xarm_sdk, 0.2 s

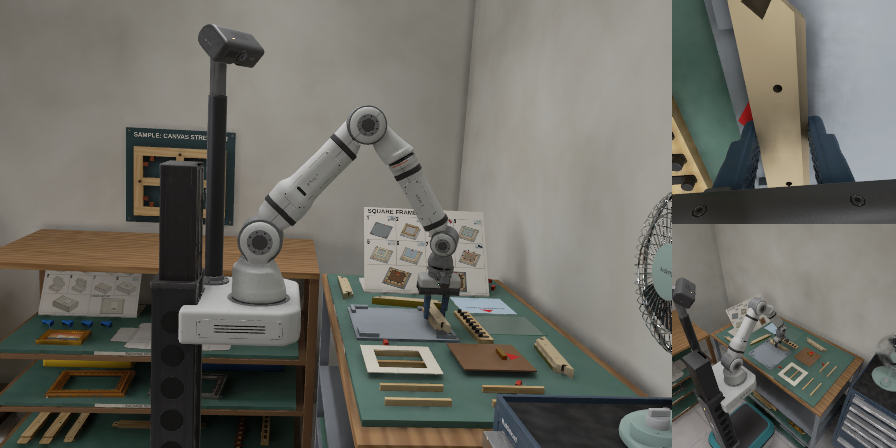R 548 38 50, 0 21 -98, -100 0 0, 35. Base. Camera 115 -1639 567, 8 98 -16, 100 -8 5
arm.set_servo_cartesian([547.6, 37.9, 49.9, -179.8, 12.3, -90.1])
arm.set_gripper_position(270)
base.move(0.0, 0.0, 0.0)

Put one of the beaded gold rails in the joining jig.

arm.set_servo_cartesian([548.9, 38.1, 41.7, -179.8, 12.3, -90.1])
arm.set_gripper_position(164)
base.move(-0.2, 0.0, 0.0)
